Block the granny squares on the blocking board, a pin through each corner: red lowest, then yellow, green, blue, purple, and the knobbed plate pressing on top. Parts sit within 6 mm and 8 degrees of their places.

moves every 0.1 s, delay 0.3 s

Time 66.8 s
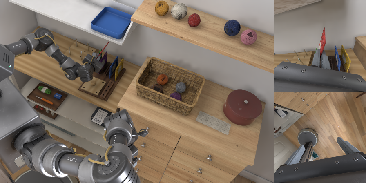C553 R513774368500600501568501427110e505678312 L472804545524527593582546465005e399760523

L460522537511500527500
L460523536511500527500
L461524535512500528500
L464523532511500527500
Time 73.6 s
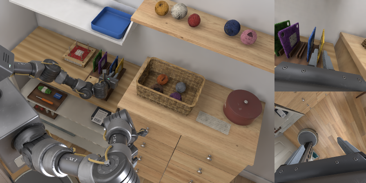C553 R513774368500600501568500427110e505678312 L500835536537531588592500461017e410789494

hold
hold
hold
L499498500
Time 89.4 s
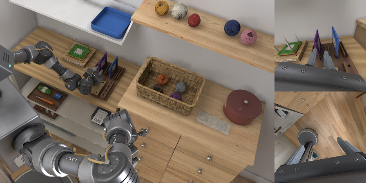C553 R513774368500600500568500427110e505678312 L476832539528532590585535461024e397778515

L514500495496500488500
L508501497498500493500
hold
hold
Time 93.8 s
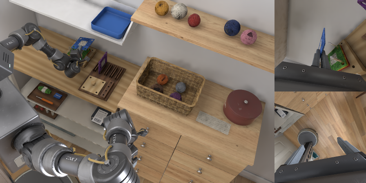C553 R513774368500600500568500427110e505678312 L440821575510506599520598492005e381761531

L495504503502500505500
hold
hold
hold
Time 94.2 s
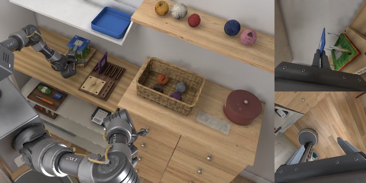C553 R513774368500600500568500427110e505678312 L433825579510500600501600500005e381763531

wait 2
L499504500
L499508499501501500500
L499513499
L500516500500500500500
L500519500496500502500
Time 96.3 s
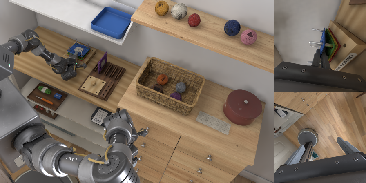C553 R513774368500600500568500427110e505678312 L433839580509515599494599486005e378771529

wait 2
L499499496
L499498490
L498497482
L498496473
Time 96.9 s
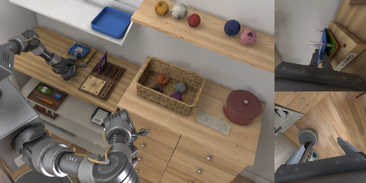C553 R513774368500600500568500427110e506678312 L433839580509515599494599486013e378771529

L501495470498499495511
L506496472496499487500
L511497478494498479500
L516499481492498474500
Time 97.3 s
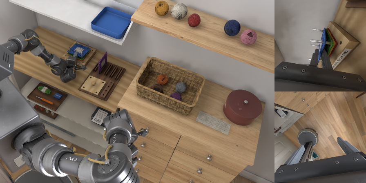C553 R513774368500600500568500427110e506678312 L432838573509515598494599486013e378770529

L519499484490497471500
L522498483490498470500
L525496481490498470500
L529495479491498471500
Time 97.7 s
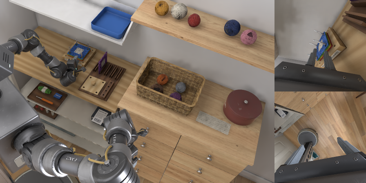C553 R513774368500600500568500427110e506678312 L436837564511520597518596478024e378770529

L532494478490497471500
L534493477491497472500
L534492478491498471500
L533493480491498471500
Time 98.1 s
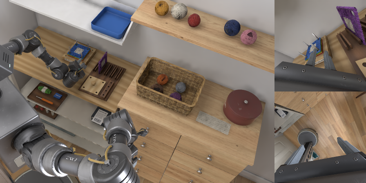C553 R513774368500600500568500427110e506678312 L445836556518528594555577467024e380771528

L530495483490498471500
L527497485490498471500
L522498488492498474500e514504491
L517499491493498478500
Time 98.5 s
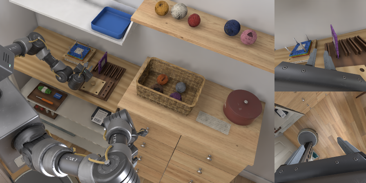C553 R513774368500600500568500427110e505678312 L458833548526531591580546462024e387772525

L512500494495499484500
L507500497497500490500
L503500499
L501500500500500499500
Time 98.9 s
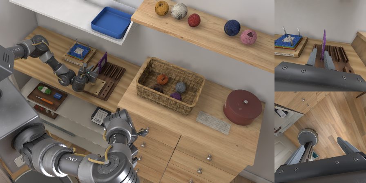C553 R513774368500600500568500427110e505678312 L468832543534531588592510461024e392773521

hold
hold
hold
hold
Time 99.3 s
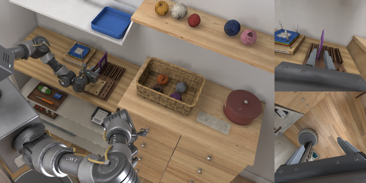C553 R513774368500600500568500427110e505678312 L470832542537531588592500461024e393774521

L501502504500500500493
L503505508
L506508514
L508510518
L507511519499500500500
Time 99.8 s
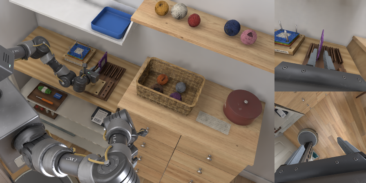C553 R513774368500600500568500427110e505678312 L470833543537531588592501461017e393774520

L506509516
L504506511
L502503505500501500483
L501501502
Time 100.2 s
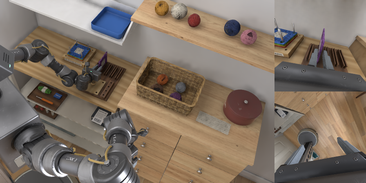C553 R513774368500600500568500427110e505678312 L473836549537531588592500461017e391779519

hold
hold
hold
hold
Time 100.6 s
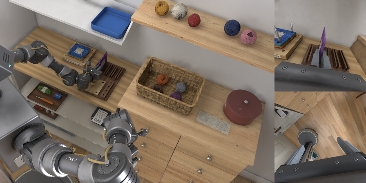C553 R513774368500600501568500427110e505678312 L474838551537531587592500461006e390780518

L499499499
L498493497
L497486494
L496476490
L494470488501500502500
L490468492504499509500
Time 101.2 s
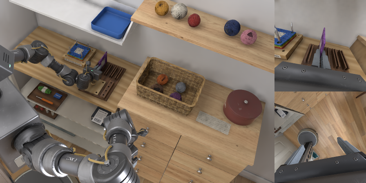C553 R513774368500600500568500427110e505678312 L474837551537531587592500461005e390780518

L487471499508499517500
L486477506510500524500
L485483511512500528500
L482488514512500529500
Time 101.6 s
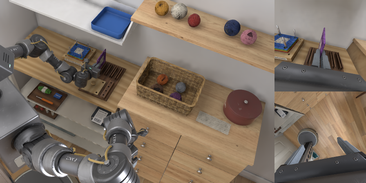C553 R513774368500600500568500427110e505678312 L471827547536531588592505461005e390772523

L480489516512500529500
L477491519512500529500
L473494522512500529500
L468497526512500528500
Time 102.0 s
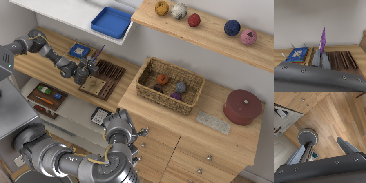C553 R513774368500600500568500427110e505678312 L465819551526528593583542464005e388767526

L464500530512499528500
L462504533512499528500
L461509534512500529500
L464513532512500528500
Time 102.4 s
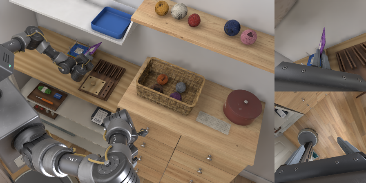C553 R513774368500600501568500427110e505678312 L455817559516520597560576474005e384764529

L469516528511500526500
L476517522509500522500
L483514516507500517500
L490509509504500511500
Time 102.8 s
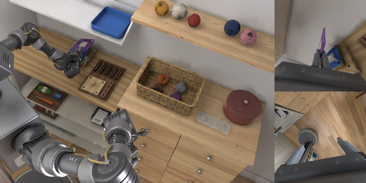C553 R513774368500600500568500427110e505678312 L440819572510509599527596489005e380761532

L495505504502500506500
hold
hold
hold
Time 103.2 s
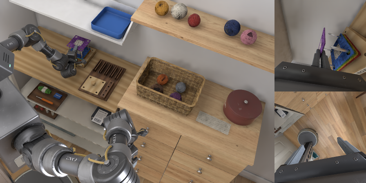C553 R513774368500600500568500427110e505678312 L433825579509500600502600499005e380763531

hold
L500500500
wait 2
L500504500
L500508500
L500513500
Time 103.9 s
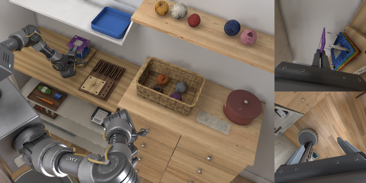C553 R513774368500600500568500427110e505678312 L433826579509500600500600500005e381764531

L500515500
L500517500497500502500
L500518500493500503500
L500516500491500504500
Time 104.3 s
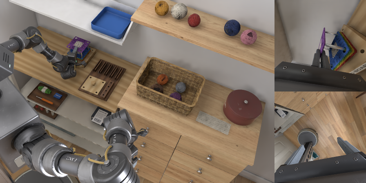C553 R513774368500600500568500427110e505678312 L433829579509500600500600500005e381766530

L500513501491500504500
L500509501493500503500
L499505500496500502500
L500502499498500501500
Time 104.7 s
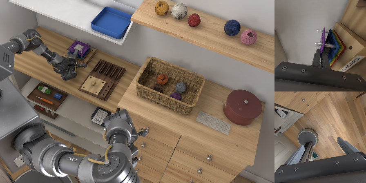C553 R513774368500600500568500427110e505678312 L433836579509509599496600491005e381769529

hold
L500500500
hold
hold
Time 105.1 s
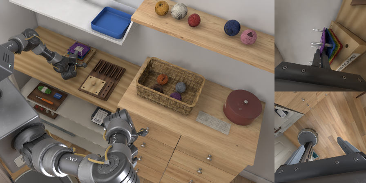C553 R513774368500600500568500427110e505678312 L433838580509515599494599486005e379769529

L500499500500500500510
L500499500500500500508
hold
L500500500
L500500497
L499499490
L498497481500500499500
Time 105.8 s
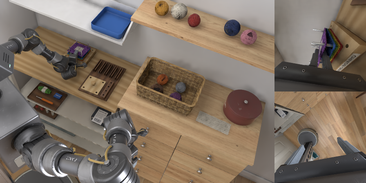C553 R513774368500600500568500427110e505678312 L433837580509515599493599486013e379769529

L498496472
L500496467497498495533
L504499467492496490500
L509502468488495483500
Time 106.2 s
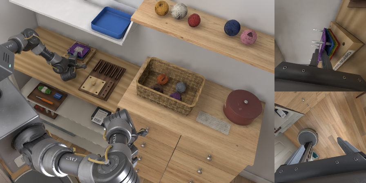C553 R513774368500600500568500427110e505678312 L432837575509515599494599486013e378769529

L514504468485494479500
L517504467483493477500
L519502465482493476500
L521501461483493476500
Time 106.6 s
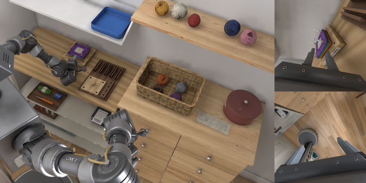C553 R513774368500600500568500427110e505678312 L435837562507525597510596474043e374773529

L523499457483493476500
L524499454483493476500
L525499453483493476500e505520485
L525500455483493477500e507519485
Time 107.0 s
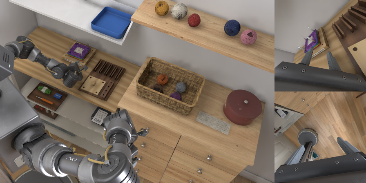C553 R513774368500600500568500427110e505678312 L442837547509545589543579455046e370781526

L524501460483493477500e504519485
L521503466483493476500e499519485
L519505472483493476500e495519485
L517506477484494478500e493518485
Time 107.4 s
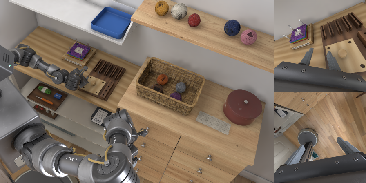C553 R513774368500600500568500427110e505678312 L452837529518561577568549446046e372790520

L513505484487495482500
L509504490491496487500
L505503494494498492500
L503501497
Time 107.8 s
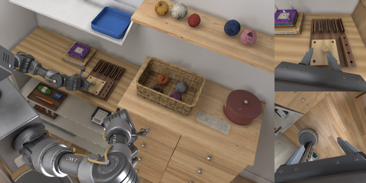C553 R513774368500600500568500427110e505678312 L459839519531570564583513446046e371797513

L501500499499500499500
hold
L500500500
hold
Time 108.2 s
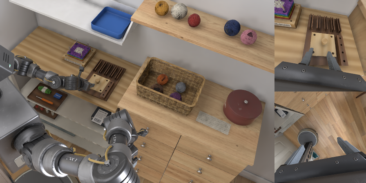C553 R513774368500600500568500427110e505678312 L461840516537571560585500448046e368801510

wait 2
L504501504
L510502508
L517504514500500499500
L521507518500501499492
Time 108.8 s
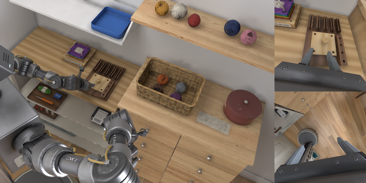C553 R513774368500600500568500427110e505678312 L461840516537571560585500448046e368801510

L521512520
L517516520
L513518518
L509517515e508505491
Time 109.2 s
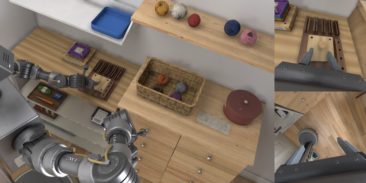C553 R513774368500600500568500427110e505678312 L468842522537571560585500447041e371804506

L506512510e506504493
L503506506
hold
hold
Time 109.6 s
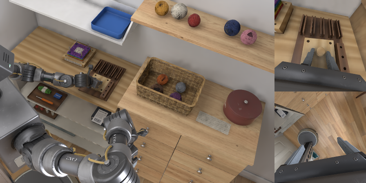C553 R513774368500600500568500427110e505678312 L473849529537571560585500447038e375806502

hold
L500500500500500500462
hold
L500500500
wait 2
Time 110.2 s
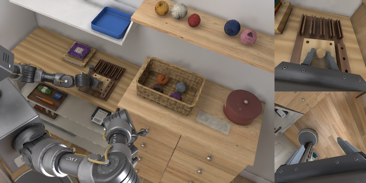C553 R513774368500600500568500427110e505678312 L473850530538571560585500447038e375807501

hold
L500496500
L500490500
L499480502
L498470504
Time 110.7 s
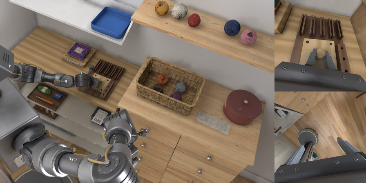C553 R513774368500600500568500427110e505678312 L474850530538571560585499447026e375807501

L493465512
L486466524
L479469535
L475472541
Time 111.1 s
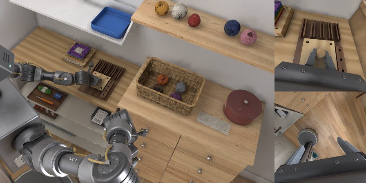C553 R513774368500600500568500427110e505678312 L473843530538571560585500447026e375806502

L474474544501499500500
L472477545e491508492
L472479547e496508490
L471483547e500507490
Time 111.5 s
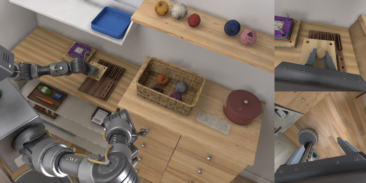C553 R513774368500600500568500427110e505678312 L466830542538571559585499447026e370807503

L469486549e501503496
L468490548
L468494548
L469496547
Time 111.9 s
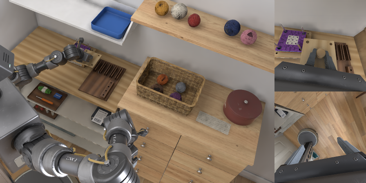C553 R513774368500600501568500427110e505678312 L456822560537571560585500447026e368810499

L472498541
L476500534e494491514
L483501523e493493512
L489501514
